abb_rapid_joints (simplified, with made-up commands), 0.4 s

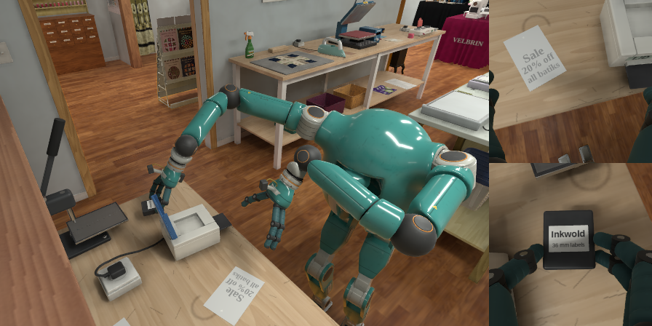R joints 105 92 -93 93 -105 57 -31, 610 -491 941, 48 -24 -85, -43 -90 1, 55, tips 0 -38 146, 12 33 146, -12 34 146. L joints 107 27 -60 103 -126 91 -22, 520 -117 1020, 58 -26 -78, -42 -91 -1, 126, tips 0 90 136, 12 -88 138, -12 -88 138. Torso joints 425. Camera 1009 296 1648, -61 -57 -55, -68 73 0
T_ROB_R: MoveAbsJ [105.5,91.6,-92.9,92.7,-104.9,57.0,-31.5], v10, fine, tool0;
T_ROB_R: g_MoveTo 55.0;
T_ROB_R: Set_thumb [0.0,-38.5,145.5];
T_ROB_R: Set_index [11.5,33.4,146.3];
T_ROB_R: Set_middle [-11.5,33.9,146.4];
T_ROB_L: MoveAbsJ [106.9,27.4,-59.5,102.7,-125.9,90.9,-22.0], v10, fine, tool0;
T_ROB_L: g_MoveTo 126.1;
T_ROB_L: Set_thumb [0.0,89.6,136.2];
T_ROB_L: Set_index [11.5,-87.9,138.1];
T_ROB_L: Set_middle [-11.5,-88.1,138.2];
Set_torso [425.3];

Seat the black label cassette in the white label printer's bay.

T_ROB_R: MoveAbsJ [111.3,97.0,-87.8,106.4,-103.2,67.0,-29.8], v300, fine, tool0;
T_ROB_R: g_MoveTo 40.2;
T_ROB_R: Set_thumb [0.0,-29.2,144.5];
T_ROB_R: Set_index [11.5,26.5,145.3];
T_ROB_R: Set_middle [-11.5,26.6,145.5];
T_ROB_L: MoveAbsJ [106.9,27.4,-59.5,102.7,-125.9,90.8,-22.0], v10, fine, tool0;
T_ROB_L: Set_thumb [0.0,90.0,136.2];
T_ROB_L: Set_index [11.5,-87.8,138.2];
T_ROB_L: Set_middle [-11.5,-87.8,137.9];
